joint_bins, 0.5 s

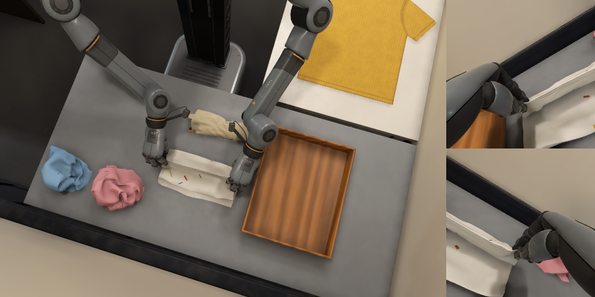R joints 60 12 -109 62 -4 -50 132, 607 103 74, 32 17 -93, 95 0 32, 0, tips 15 43 124, 24 51 125, 6 51 126, -13 48 121. L joints 6 45 -33 78 3 -10 58, 605 336 73, 32 -17 -93, -95 -1 -32, 0, tips 14 -41 124, 24 -49 124, 6 -52 126, -13 -48 121. Torso joints 818. Base. Camera 721 349 1165, -19 -6 -98, -30 95 0

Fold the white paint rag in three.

116 122 122 120 106 119 142 0 128 128 128 128 128 128 128 128 128 128 128 128 110 106 150 122 107 144 117 0 128 128 128 128 128 128 128 128 128 128 128 128 128 128 128 128
